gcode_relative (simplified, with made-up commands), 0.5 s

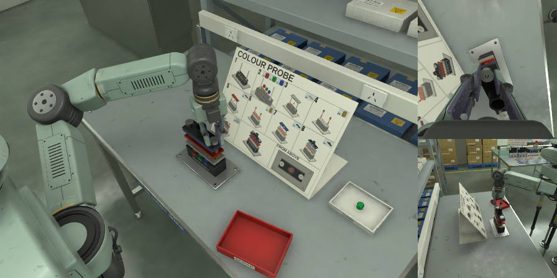R 656 101 159, 0 0 -100, -92 40 0, 23. Base. Camera 267 -413 820, 41 56 -72, 73 -67 -11

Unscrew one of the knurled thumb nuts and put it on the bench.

G91 G1 X0.4 Y-0.5 Z0.2 A0.0 B0.0 C52.5 S13.7
